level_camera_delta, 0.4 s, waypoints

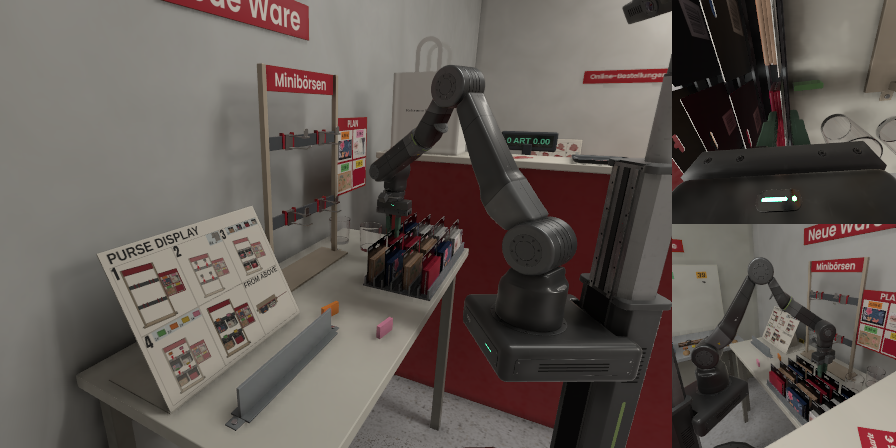R 201 417 1287, 0 100 0, -88 0 48, 18. Base. Camera 524, 0 29 96, 100 -1 0

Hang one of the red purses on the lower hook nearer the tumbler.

R500500500500500500482 B500500500
